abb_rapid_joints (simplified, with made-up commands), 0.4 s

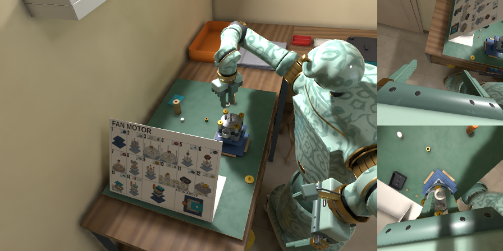R joints 133 49 -90 120 -107 124 96, 423 -199 1032, 1 -1 -100, -92 -40 0, 25. L joints 140 83 -75 122 -108 124 -26, 401 340 1135, 43 -25 -86, -50 -87 1, 110. Torso joints 201. Base. Camera 617 565 1728, -3 -70 -72, -98 15 -11
T_ROB_R: MoveAbsJ [132.5,49.1,-89.8,119.7,-107.5,123.8,96.0], v10, fine, tool0;
T_ROB_R: g_MoveTo 25.3;
T_ROB_L: MoveAbsJ [140.4,83.0,-74.5,121.5,-108.0,124.4,-25.6], v10, fine, tool0;
T_ROB_L: g_MoveTo 110.0;
Set_torso [200.9];
Set_base [0.0,0.0,0.0];

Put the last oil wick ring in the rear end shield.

T_ROB_R: MoveAbsJ [130.4,41.6,-86.8,118.9,-105.7,121.5,99.8], v150, fine, tool0;
T_ROB_R: g_MoveTo 22.2;
T_ROB_L: MoveAbsJ [140.4,83.0,-74.5,121.5,-107.9,124.3,-25.6], v10, fine, tool0;
